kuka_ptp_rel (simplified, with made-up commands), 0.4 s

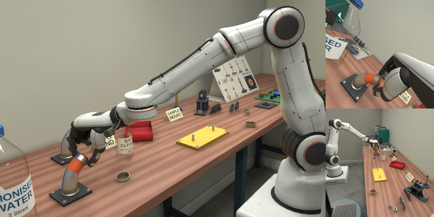R joints -45 11 111 -92 28 92, 602 414 111, 36 8 -93, 89 28 36, 24, tips 21 35 176, 21 98 178, 9 64 89, -14 61 80, -31 59 72. Torso joints 506. Base. Camera -172 864 525, 65 -70 -29, -74 -67 -4

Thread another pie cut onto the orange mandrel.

PTP_REL {A1 -2.96, A2 4.06, A3 -4.65, A4 3.88, A5 5.76, A6 -9.08}
GRIP(8.7)
